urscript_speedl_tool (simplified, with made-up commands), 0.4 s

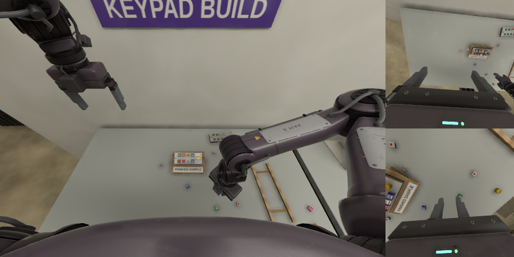R 114 578 135, 0 100 -1, 65 -1 -76, 30. L -275 264 300, 0 100 0, 100 0 0, 110. Base. Head 0 51. Camera 695, 0 78 62, 100 0 0

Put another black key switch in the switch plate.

right: speedl(in_tool([0.000, 0.003, 0.001, 0.01, 0.00, 0.00]), a=5)
right: rq_move(187)
left: speedl(in_tool([-0.003, 0.003, -0.002, 0.01, 0.00, 0.00]), a=5)
left: rq_move(0)
set_base([-0.153, 0.063, 0.004])
set_head([0.00, 0.00])
